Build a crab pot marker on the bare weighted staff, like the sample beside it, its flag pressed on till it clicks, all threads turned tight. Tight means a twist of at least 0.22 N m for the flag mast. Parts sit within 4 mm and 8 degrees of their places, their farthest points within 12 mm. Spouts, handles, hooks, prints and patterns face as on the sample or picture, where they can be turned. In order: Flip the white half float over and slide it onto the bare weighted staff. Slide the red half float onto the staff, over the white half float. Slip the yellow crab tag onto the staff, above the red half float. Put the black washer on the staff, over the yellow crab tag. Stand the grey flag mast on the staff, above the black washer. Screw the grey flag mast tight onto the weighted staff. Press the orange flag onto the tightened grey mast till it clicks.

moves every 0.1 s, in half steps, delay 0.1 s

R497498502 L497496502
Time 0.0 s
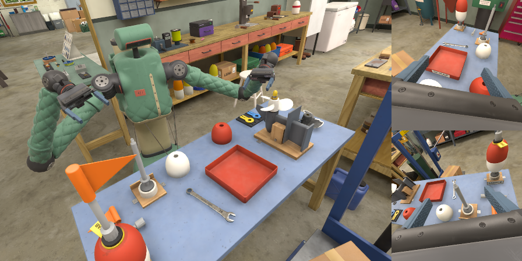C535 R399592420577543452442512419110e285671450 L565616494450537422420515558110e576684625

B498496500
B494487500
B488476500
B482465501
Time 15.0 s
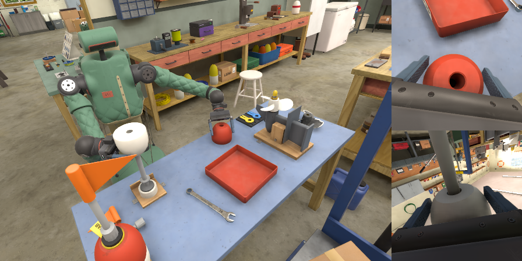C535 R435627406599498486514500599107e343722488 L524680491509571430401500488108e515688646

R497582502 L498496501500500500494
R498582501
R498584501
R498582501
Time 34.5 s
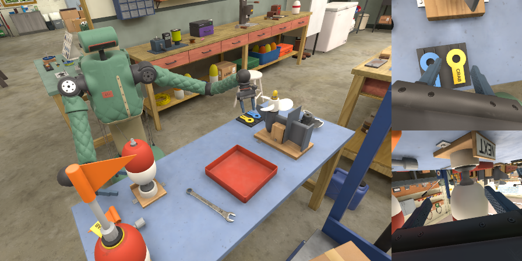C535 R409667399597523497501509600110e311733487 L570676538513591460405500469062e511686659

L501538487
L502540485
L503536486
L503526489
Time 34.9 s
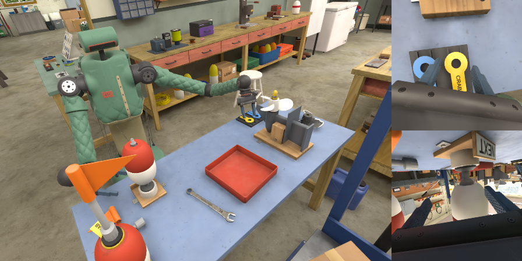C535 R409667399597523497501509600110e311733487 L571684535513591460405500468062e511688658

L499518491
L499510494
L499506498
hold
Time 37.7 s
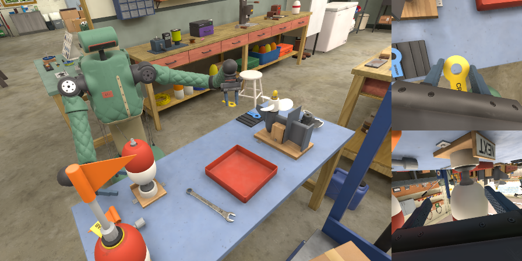C535 R409667399597523497501509600110e311733487 L539653526500591459405487471052e521670655

L399452464499506524500
L403454462499506524500
L406456460499504522500
L421464465499502517500e521438477
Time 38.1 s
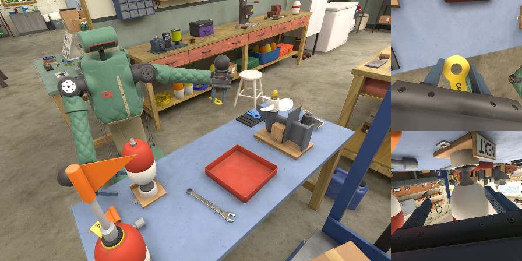C535 R409667399597523497501509600110e311733487 L518644518483590460408471475052e526659650

L439472470499502513500e516448480
L448476474499502510500e514462477
L450476473499502510500e512496455
L444474467499500510500e509534428
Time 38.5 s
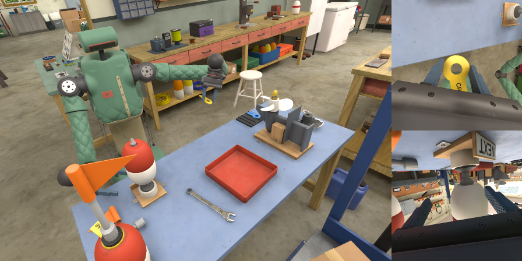C535 R409667399597523497501509600110e311733487 L505638511475588460410463476052e530646646

L440474465499500510500
L435470461501502509500
L427466451501500509500
L418464441501498506500
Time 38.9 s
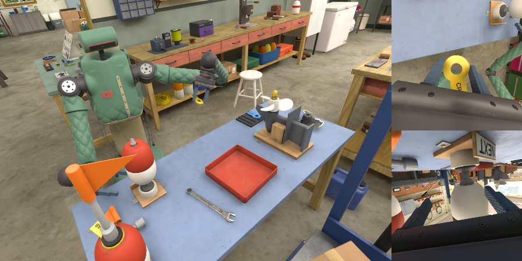C535 R409667399597523497501509600110e311733488 L492633503468586461413457476052e532653630

L416464434500498504500
L419464431502496503500
L424466432503494501500
L425466429502494499500e477504361
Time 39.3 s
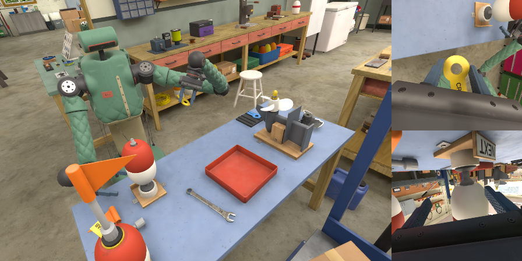C535 R409667399597523497501509600110e311733488 L474626488467586461415455473052e531658601

L427468425501494494500e473498366
L431470423502492492500e469488371
L436468420503490489500
L439470418503490489500
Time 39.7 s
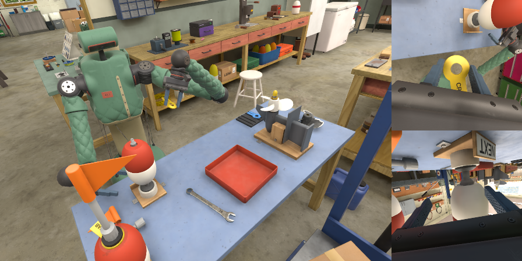C535 R409667399597523497501509600110e311733487 L459620471473588462415459467052e526656572

L441472417501488487500e462458394
L445474416502486485500e473432415
L450474416503486482500e480406430
L455476413502486480500e477390437
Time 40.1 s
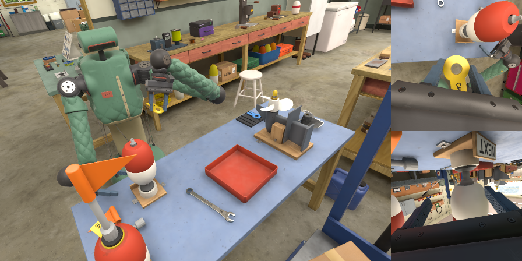C535 R409667399597523497501509600110e311733488 L447614452486592462414470458052e519644549

L458478411501486478500e475380445
L459478405502486477500e467366447
L463482403502484477500e453366444
L469484401500484477500e442396437
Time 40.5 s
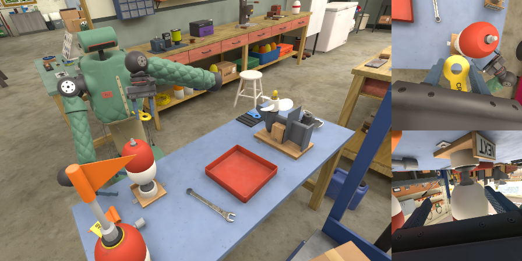C535 R409667399597523497501509600110e311733488 L438610432505593464416485449052e513617536

L473492404501486478500e430436426
L477500411500488481500
L482508426499490487500
L489512445499494491500
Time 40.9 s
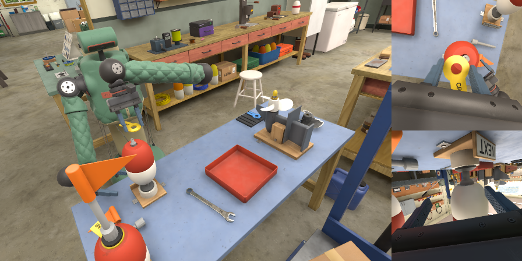C535 R409667399597523497500509600110e311733487 L433610411523591467420498440052e499599523

L494512468
L498508485
L501502497
hold
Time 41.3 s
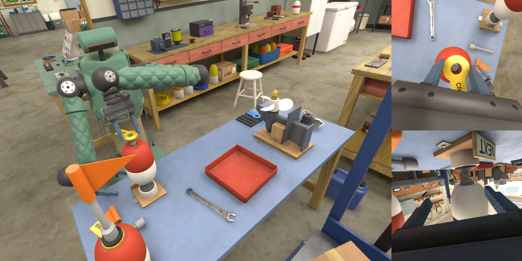C535 R409667399597523497501509600110e311733487 L432613405526591467421500439052e493599517

hold
L498498501
hold
L499498503
hold
L499498503
L499498503
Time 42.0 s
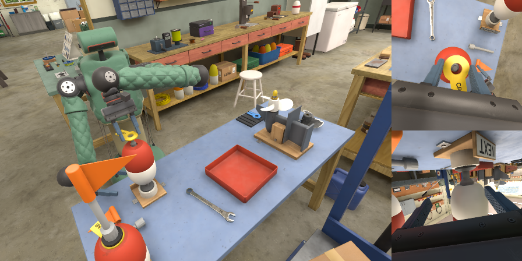C535 R409667399597523497501509600110e311733487 L432613405526591467421500439052e494599517

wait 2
L498500501500498500500
L499506503
L499512503500498500500
L499514503500498500500
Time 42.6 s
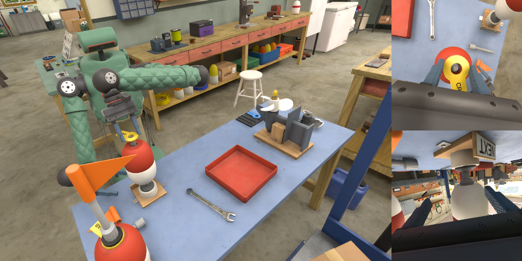C535 R409667399597523497501509600110e311733487 L432614405526591467422500438052e494600517

L499516503500496500500
L499516503
L497514502
L497510502
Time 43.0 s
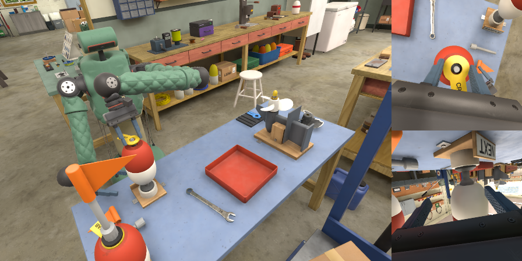C535 R409667399597523497501509600110e311733487 L432618405526591468423500436052e494602517

L499508503
L499508503
L498506501
L498502501
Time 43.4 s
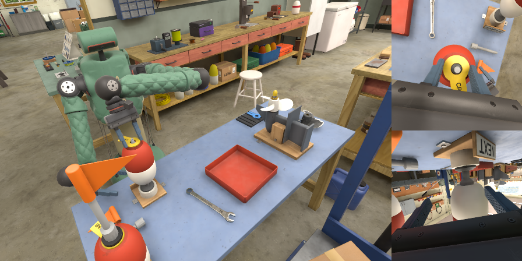C535 R409667399597523497501509600110e311733487 L432621405527591468423500436052e495603517

hold
L499498503
hold
hold
L498498501500500500507
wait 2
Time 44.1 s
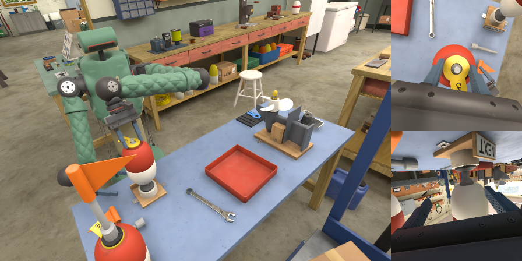C535 R409667399597523497501509600110e311733487 L432621405526591468423500436052e495604517

hold
L499492503500500500508
L499484503
L500472504
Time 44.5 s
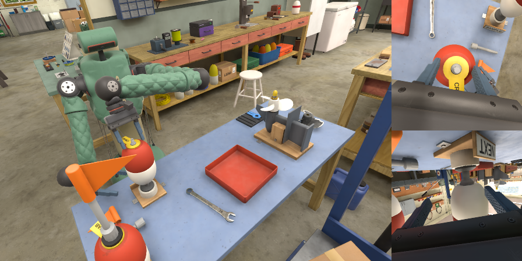C535 R409667399597523497501509600110e311733487 L432621405526591468423500436067e495603517

L502462511
L508460524e504472510
L518464540e519456530
L530478559e535474544
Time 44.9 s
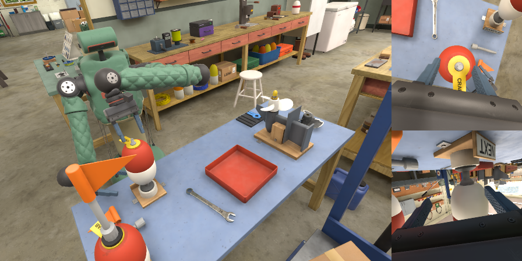C535 R409667399597523497500509600110e311733488 L433614408527591468423500436067e495599519

L539494577
L547508586500500500500
L552514590
L555518591502500499500
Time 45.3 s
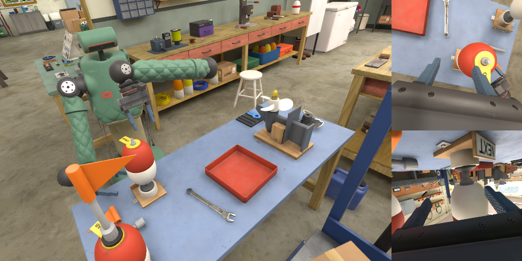C535 R409667399597523497500509600110e311733487 L443614425527591467423500436067e506596532

L556516590
L561518589501500497500
L561518587
L561520582502502496500
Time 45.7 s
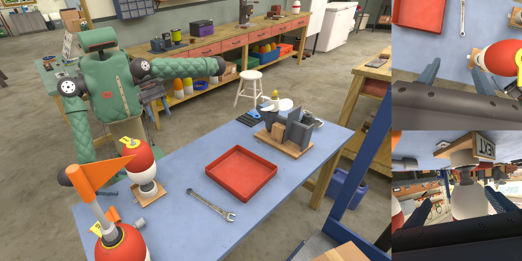C535 R409667399597523497500509600110e311733487 L456618444528590467423501437067e519601551

L564520583e539520589
L565520582502500496500e538522594
L566518579e535526596
L568520578501500497500e529524600
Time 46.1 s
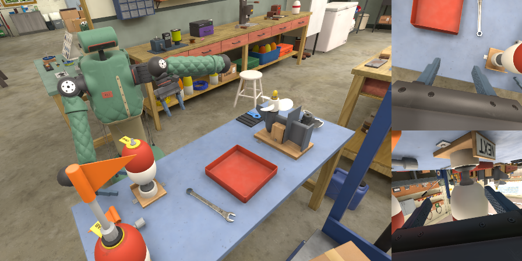C535 R409667399597523497500509600110e311733488 L470623462530590468422503437067e529605572

L571520578500500496500
L571520576
L573522575501500497500
L574522572
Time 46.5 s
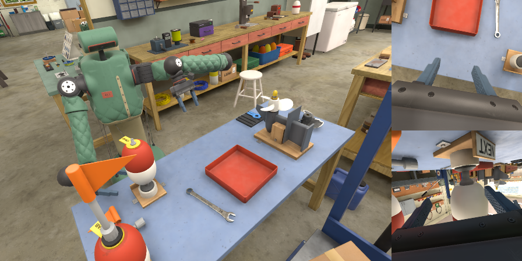C535 R409667399597523497500509600110e311733487 L487628479532589467422505437067e535610596

L574520569501500497500
L576522568501498497500
L578522567501498497500
L582522567501498497500
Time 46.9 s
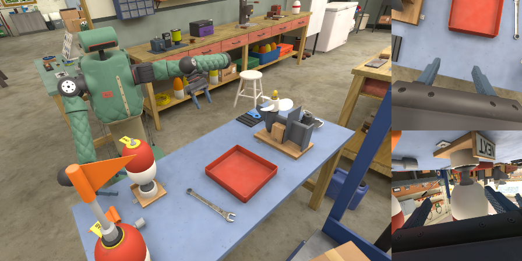C535 R409667399597523497501509600110e311733487 L504634494533589468423506437067e536616620

L581522565499498498500
L582522562499496498500
L582522559
L583522557499496498500
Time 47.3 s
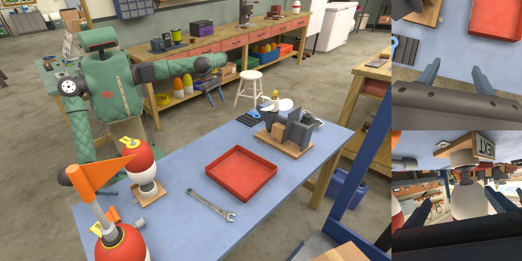C535 R409667399597523497501509600110e311733487 L522640508535588468424507436067e533620642

L587524556
L586524554499496498500
L589524555498494501500
L587522549498494501500
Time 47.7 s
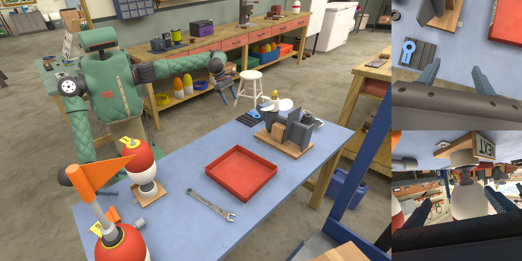C535 R409667399597523497500509600110e311733487 L542646520536588468426506433067e528621660

L589524548497494499500
L591526547497494499500e486504535
L593526546497494499500e490506525
L595526542498494501500e493506516
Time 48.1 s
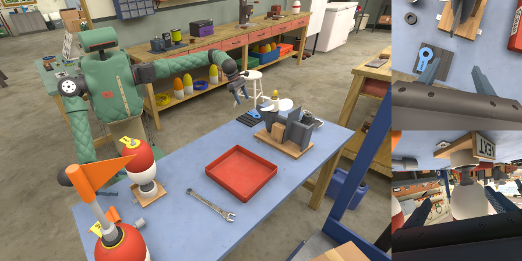C535 R409667399597523497501509600110e311733487 L562652530537587468429505430067e523621671

L593526539498494501500e497502507
L592528534498494501500e500502500
L596530532497492499500
L594530529497492499500
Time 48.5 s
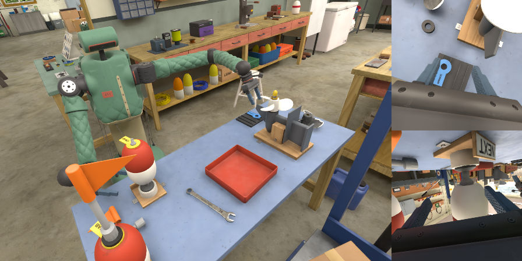C535 R409667399597523497501509600110e311733487 L583659538537588469432503427067e521622674

L594534526498492501500
L593536520498494501500
L591542514498494501500
L580542507499494498500
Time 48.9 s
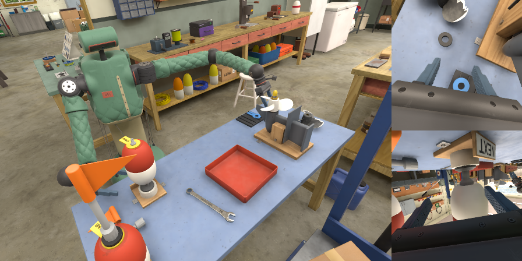C535 R409667399597523497501509600110e311733487 L604668543537588470436501423067e522622672

L569542501499494498500
L550534497
L531524497
L515512498
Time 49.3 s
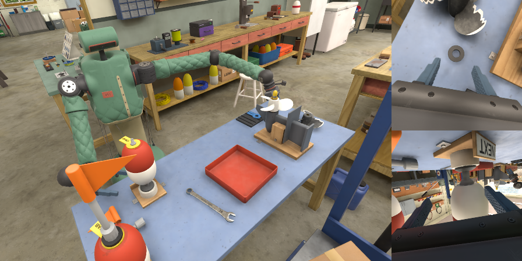C535 R410667399597523497500509600110e311733487 L618677544538588470438500421067e525623665

L503502498
hold
hold
hold
hold
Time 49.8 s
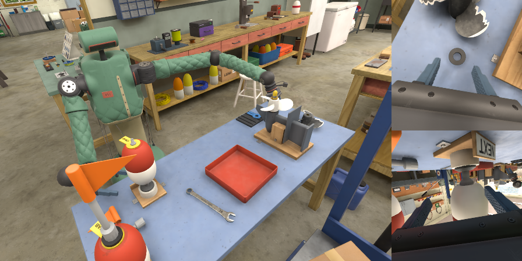C535 R409667399597523497501509600110e311733487 L620679543539587470438501421067e526623664

hold
L496492500
hold
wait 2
L502502499
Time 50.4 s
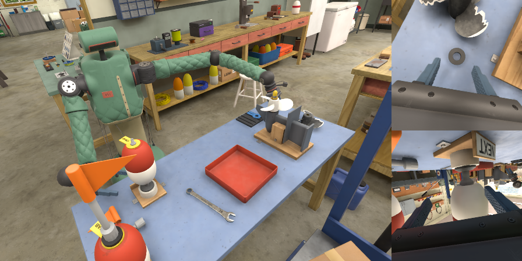C535 R409667399597523497501509600110e311733487 L620678543539587470438501421067e526623664

L506512494
L511526488
L515536486498500501500
L515538486
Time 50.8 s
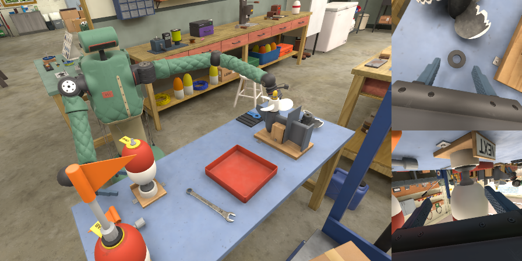C535 R409667399597523497501509600110e311733487 L622683541538587470438500421067e527623661

L513532487500500500491
L510524489
L507518493
L505512497
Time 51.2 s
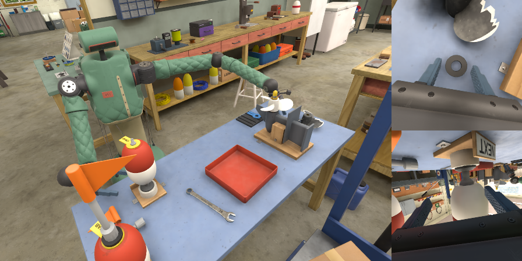C535 R409667399597523497500509600110e311733487 L625691538538588470438500421058e529625657

L503506498
hold
hold
L498494501500500500486
hold
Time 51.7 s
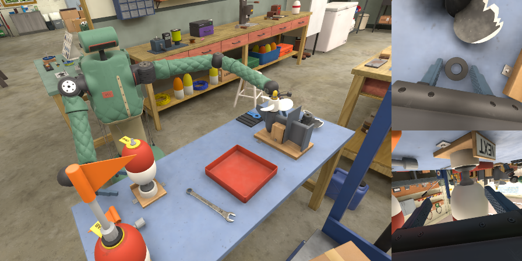C535 R409667399597523497501509600110e311733487 L626693538538588470438500421058e529625655

hold
hold
L496496500500500500495
hold
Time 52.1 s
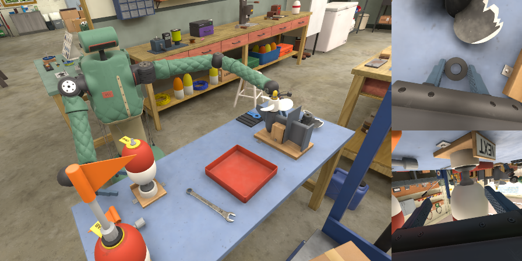C535 R409667399597523497501509600110e311733487 L626692538538588470438500421047e529625655

hold
hold
R500498493499500503500 L498486501
R502500485497498507500 L496474500
R506500475496494512500 L487458501
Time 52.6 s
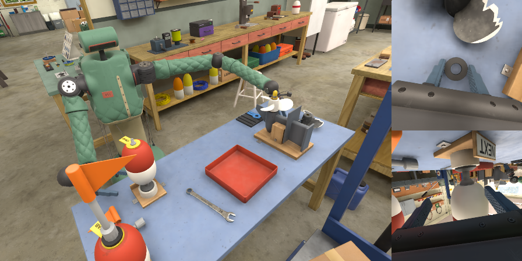C535 R410667399597524497500509600110e311732487 L626692538538588470438500421047e529625655

R508502467495492518500 L474446504
R509502459493492526500 L457436506502504499500
R508504457490490530500 L438436506503506501500
R507502455491488531500 L421438505506510501500
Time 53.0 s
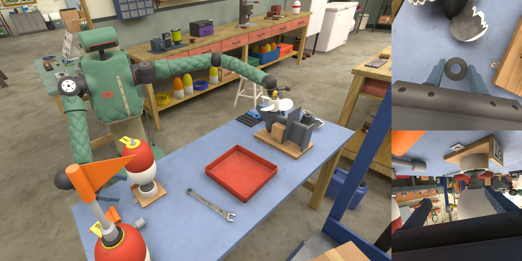C535 R412668391593537501494513599110e309724476 L621682538538588470437500422047e528624659

R506502454491486531500 L411444504508514502500
R507500455491486531500e512424436 L403446500509516504500
R506500456491486531460e518424442 L399450497509518504500e494504513
R506498456491484531460 L395452495509518504500e496506509
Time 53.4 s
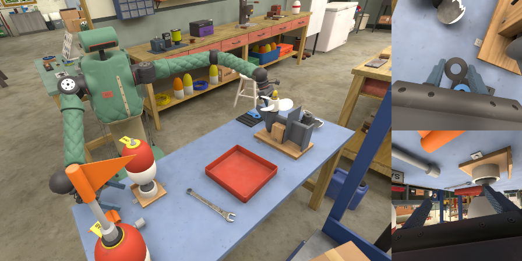C535 R414669381581558507480516597110e308709461 L602670539534589472431504428047e525621667

R505496455493484530460 L393452492509520504500e498504504
R503496456493484530468 L395456488509522506500
R503498456493484530500 L397456487508522505500
R504498457495484529500 L397458482508522505500
